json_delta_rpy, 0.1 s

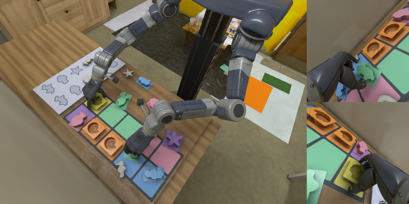R 606 -246 27, 0 0 -100, 100 1 0, 60, tips 15 -4 124, 15 98 125, 6 43 72, -10 40 62, -21 39 57. L 662 85 74, 0 0 -100, -97 22 0, 46, tips 15 -5 124, 15 -89 125, 6 -43 75, -10 -40 66, -21 -39 59. Base. Camera 812 249 783, -45 -30 -84, -63 78 6

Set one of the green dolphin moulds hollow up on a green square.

{"left": {"position": {"x": 0.1, "y": 0.1, "z": -6.2}, "grip": 0.47}}
